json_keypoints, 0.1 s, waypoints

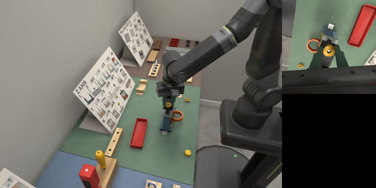R 443 107 190, 0 0 -100, 91 42 0, 26. Base. Camera 388 728 811, 21 -71 -67, -96 -27 -2
{"arm": {"points": [443.3, 107.2, 309.7, 422.4, 97.2, 189.7, 464.5, 116.5, 189.7]}, "base": [0.0, 0.0, 0.000]}

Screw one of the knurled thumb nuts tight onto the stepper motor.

{"arm": {"points": [443.7, 107.1, 309.8, 434.9, 112.0, 189.8, 451.9, 101.5, 189.8]}, "base": [0.0, -0.5, 0.000]}
